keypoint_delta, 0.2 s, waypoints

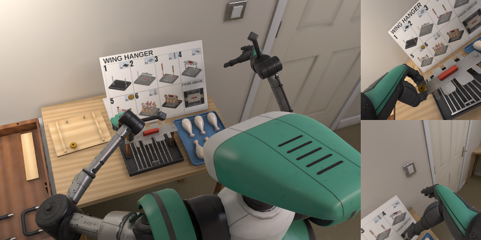R 266 826 1020, -61 64 47, 62 0 79, 96, tips 15 -12 123, 21 106 124, 4 106 125, -13 107 122, -28 104 102. L -103 1025 797, 0 100 0, 36 0 -93, 16, tips 16 -30 124, 24 -60 125, 6 -62 125, -10 -43 56, -22 -42 51. Base. Camera 1166, 6 76 65, 100 -8 0

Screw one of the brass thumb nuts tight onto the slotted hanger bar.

R500499501500501498500502498i500500500r500500500 L499494500495500512505500486t501490498i499505498m500505498r500501500l501501500 B500500500
